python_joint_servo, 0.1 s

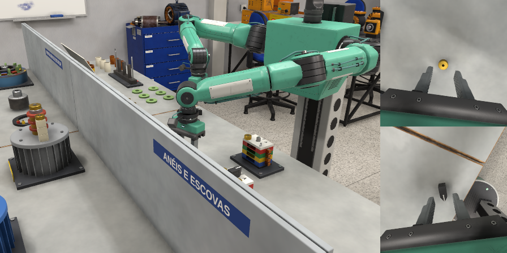R joints 112 77 -124 137 -96 78 127, 381 -338 67, 0 0 -100, -93 -37 0, 38. L joints 94 2 -111 49 -74 77 52, 748 4 59, 1 0 -100, 13 -99 0, 44. Torso joints 566. Base. Camera 1447 794 622, -61 -68 -40, -74 67 1
right.servo_j([1.955, 1.345, -2.158, 2.387, -1.673, 1.360, 2.224])
right.gripper.move(0.038)
left.servo_j([1.638, 0.037, -1.932, 0.856, -1.286, 1.340, 0.910])
left.gripper.move(0.044)
torso.move(0.566)
base.move(0.000, 0.000, 0.000)

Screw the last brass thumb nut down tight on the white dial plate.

right.servo_j([1.952, 1.337, -2.157, 2.388, -1.673, 1.357, 2.232])
left.servo_j([1.639, 0.043, -1.933, 0.864, -1.286, 1.338, 0.911])
